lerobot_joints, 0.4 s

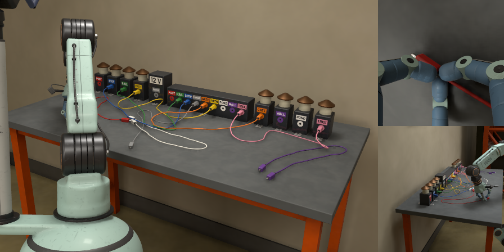R joints -17 22 84 0 89 10, 415 135 6, -47 -7 -88, 87 11 -47, 6, tips 0 -14 128, 7 3 132, -10 4 132. Torso joints 17. Base. Camera -1051 -278 582, 93 -1 -37, -1 -100 2
{"j1.pos": -17.1, "j2.pos": 21.6, "j3.pos": 84.2, "j4.pos": 0.4, "j5.pos": 88.6, "j6.pos": 10.3, "grip.pos": 4, "thumb_x.pos": 0.0, "thumb_y.pos": -14.0, "thumb_z.pos": 128.2, "index_x.pos": 7.2, "index_y.pos": 2.6, "index_z.pos": 132.5, "middle_x.pos": -10.0, "middle_y.pos": 4.5, "middle_z.pos": 131.8, "t1.pos": 16.9, "forward.pos": 0.0, "left.pos": 0.0, "turn_left.pos": 0.0}

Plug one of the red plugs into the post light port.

{"j1.pos": -17.3, "j2.pos": 20.2, "j3.pos": 82.9, "j4.pos": 0.4, "j5.pos": 91.2, "j6.pos": 10.5, "grip.pos": 0, "thumb_x.pos": 0.0, "thumb_y.pos": -10.8, "thumb_z.pos": 129.3, "index_x.pos": -2.9, "index_y.pos": -1.5, "index_z.pos": 125.5, "middle_x.pos": -1.0, "middle_y.pos": 0.4, "middle_z.pos": 125.8, "t1.pos": 17.0, "forward.pos": 0.1, "left.pos": -0.1, "turn_left.pos": 0.0}
